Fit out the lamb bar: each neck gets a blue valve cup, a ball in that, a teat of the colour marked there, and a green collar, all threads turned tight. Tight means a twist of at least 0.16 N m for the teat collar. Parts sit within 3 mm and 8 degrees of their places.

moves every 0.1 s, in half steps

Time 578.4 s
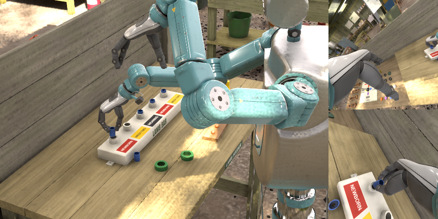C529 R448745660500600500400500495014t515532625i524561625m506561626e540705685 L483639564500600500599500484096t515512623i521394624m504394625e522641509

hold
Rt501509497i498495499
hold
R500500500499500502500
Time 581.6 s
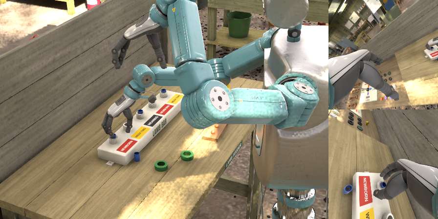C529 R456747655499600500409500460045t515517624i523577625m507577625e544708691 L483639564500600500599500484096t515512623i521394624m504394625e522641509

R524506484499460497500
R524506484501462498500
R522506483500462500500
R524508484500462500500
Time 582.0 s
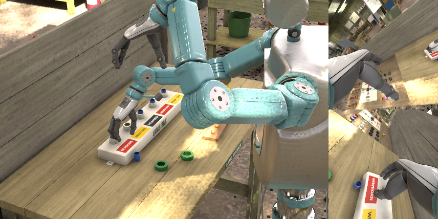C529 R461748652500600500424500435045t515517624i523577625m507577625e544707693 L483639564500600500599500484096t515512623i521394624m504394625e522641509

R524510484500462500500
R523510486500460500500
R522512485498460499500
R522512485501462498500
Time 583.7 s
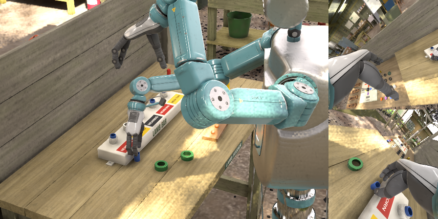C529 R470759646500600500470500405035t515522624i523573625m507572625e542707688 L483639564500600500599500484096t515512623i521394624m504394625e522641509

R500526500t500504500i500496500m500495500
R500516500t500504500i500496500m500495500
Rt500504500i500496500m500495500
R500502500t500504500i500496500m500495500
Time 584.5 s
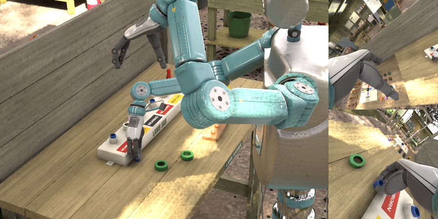C529 R470763646500600500470500405016t515530625i524563625m507560626e542708686 L483639564500600500599500484096t515512623i521394624m504394625e522641509

Rt500499499i500496500
Rt500506499i499500500m500496499
R500498500t501511498i499499499m500493499
R500488500t501509498i499500499m500495499
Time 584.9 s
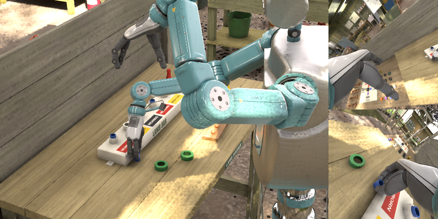C529 R470763646500600500470500405016t515530625i524562625m507560626e542708686 L483639564500600500599500484096t515512623i521394624m504394625e522641509

R500474500i500498499
R500450500500502500500t500506499
R500426500500508500500t499505499
R499408502500514500500
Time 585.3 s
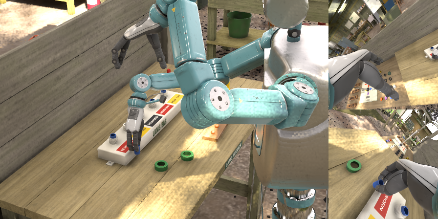C529 R470753646500600500468500405015t516531625i524562625m507560626e542707690 L483639564500600500599500484096t515512623i521394624m504394625e522641509

R498398506500520500500i500499500e497476533
R496396514500524500500e494470534
R492402523498524499500t500505499
R487422545498524499500t500504499
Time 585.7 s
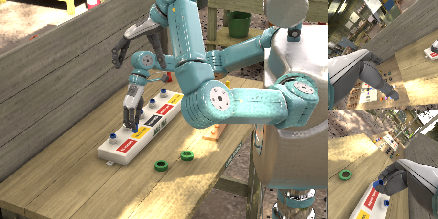C529 R469731648499600500453500412015t515531625i524562625m507560626e542701697 L483639564500600500599500484096t515512623i521394624m504394625e522641509

R480448568501524498500t500503499i499500500m499497499
R475492583500524500500
R474532587500524500500
R474552587500524500500t500504499
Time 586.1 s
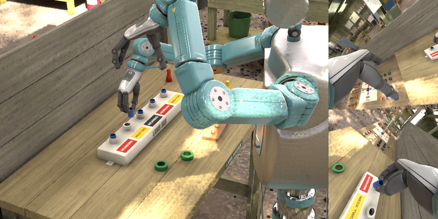C529 R465727663500600500439500421016t515530625i523563625m506560626e543698703 L483639564500600500599500484096t515512623i521394624m504394625e522641509

R475556583500522500500t500506499i500498500m500496498
R478560571500518500500t500507499m500495498
R483560556500514500500i500498499
R490546533t500505498m500496498
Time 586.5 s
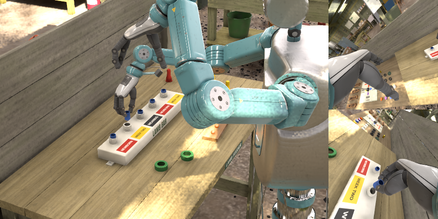C529 R460741680500600499427500431015t515531625i524562625m506560626e545700705 L483639564500600500599500484096t515512623i521394624m504394625e522641509

R497532512502502501500t500504499i500499500
R500516500m500497499
Rt500506499i500499500m500496499
hold
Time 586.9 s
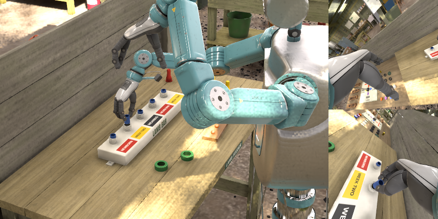C529 R459745682500600500427500432015t516531625i524562626m506560626e546701704 L483639564500600500599500484096t515512623i521394624m504394625e522641509

Rt499505499
Rt499504499i500500499m500497499
R500500500t499503499
Rt500503499
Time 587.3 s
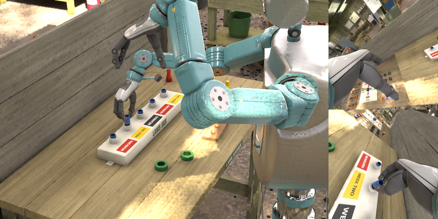C529 R459745682500600500427500432016t515531625i524562625m507560626e546701704 L483639564500600500599500484096t515512623i521394624m504394625e522641509

hold
Rt500506499i500499500m500496498
Rt500508498i500498500m500495498
Rt500509498i499497500
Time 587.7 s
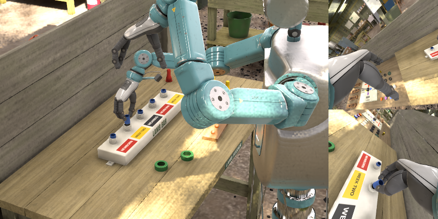C529 R459745682500600500427500432015t515531625i524562625m507560626e546701704 L483639564500600500599500484096t515512623i521394624m504394625e522641509

R500500500499500502500t500507498
R500504504491500511500t500506499i500499500
R503508508481500518500t500505499
R504510510485500515500t500504499m499496498
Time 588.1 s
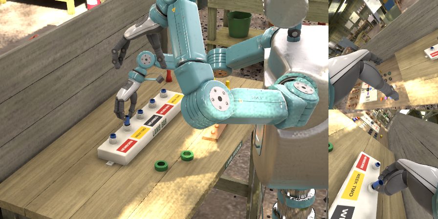C529 R459746682493600493427490432015t515531625i524562625m507560626e549704706 L483639564500600500599500484096t515512623i521394624m504394625e522641509

R503508508492500509500t500504499
R503506503499500502500t500503499m500497499
R503506499504500495500i499500500
R495506496513500486500
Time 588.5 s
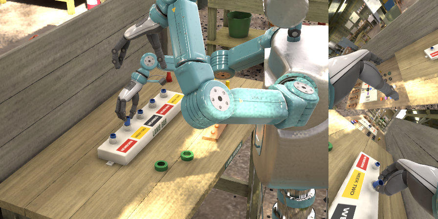C529 R460747683490599491427487433016t515530625i524562625m507560626e551706706 L483639564500600500599500484096t515512623i521394624m504394625e522641509

R491510492517500481500
R492510492513500486500
R497510497i501500500
hold
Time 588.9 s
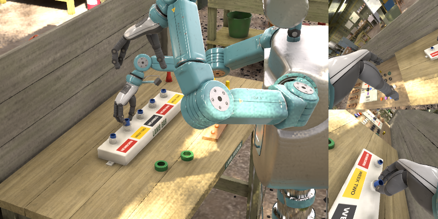C529 R459749682500600499427500432016t515530625i523562625m507560626e545702703 L483639563500600500599500484096t515512623i521394624m504394625e522641509

R500502500502500501500
hold
hold
R500506500t500502500m500498499
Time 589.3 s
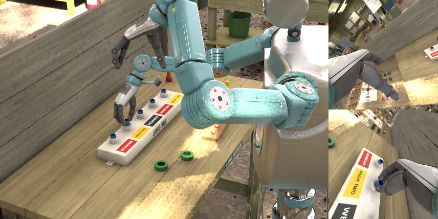C529 R459750682500600500427500432016t515530625i524563625m507560626e545702703 L483639564500600500599500484096t515512623i521394624m504394625e522641509

R500512500t500501500m500499500
R500510500t500499500i500501500m500501500
R500502500t500499500i500502500m500502500
R500492500t500498500i500503500m500503500
